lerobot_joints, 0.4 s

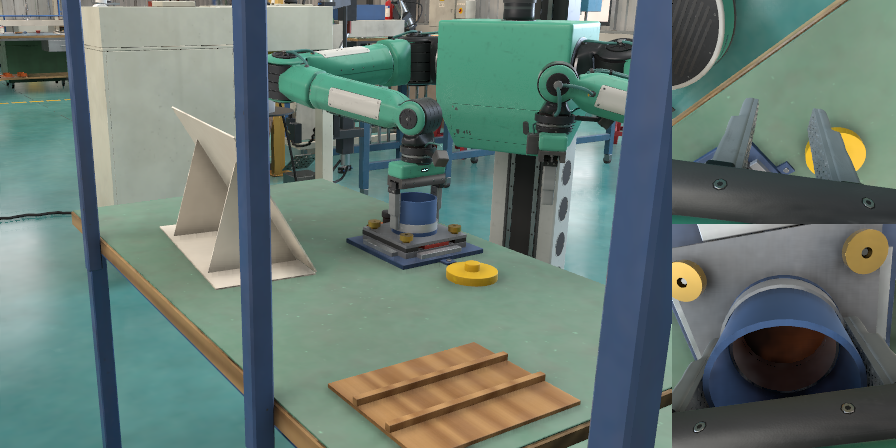R joints 87 21 -98 108 -96 83 20, 490 -12 840, 1 0 -100, 93 -37 1, 90. L joints 67 56 -62 129 86 -104 1, 439 239 919, -1 -1 -100, 93 37 -1, 40. Torso joints 564. Base. Camera 1799 713 1262, -79 -55 -28, -58 82 1
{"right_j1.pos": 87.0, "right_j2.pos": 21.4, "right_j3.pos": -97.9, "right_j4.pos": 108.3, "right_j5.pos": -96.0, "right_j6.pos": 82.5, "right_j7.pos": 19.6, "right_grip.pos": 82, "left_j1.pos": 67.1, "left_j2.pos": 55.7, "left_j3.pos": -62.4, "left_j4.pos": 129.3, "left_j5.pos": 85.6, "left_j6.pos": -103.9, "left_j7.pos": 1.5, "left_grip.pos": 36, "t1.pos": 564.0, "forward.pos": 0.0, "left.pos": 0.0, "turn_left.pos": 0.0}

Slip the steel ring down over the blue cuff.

{"right_j1.pos": 86.9, "right_j2.pos": 21.4, "right_j3.pos": -97.9, "right_j4.pos": 108.2, "right_j5.pos": -96.0, "right_j6.pos": 82.5, "right_j7.pos": 19.5, "right_grip.pos": 93, "left_j1.pos": 67.0, "left_j2.pos": 55.7, "left_j3.pos": -62.4, "left_j4.pos": 129.3, "left_j5.pos": 85.6, "left_j6.pos": -103.9, "left_j7.pos": 1.5, "left_grip.pos": 36, "t1.pos": 563.9, "forward.pos": 0.0, "left.pos": 0.0, "turn_left.pos": 0.0}
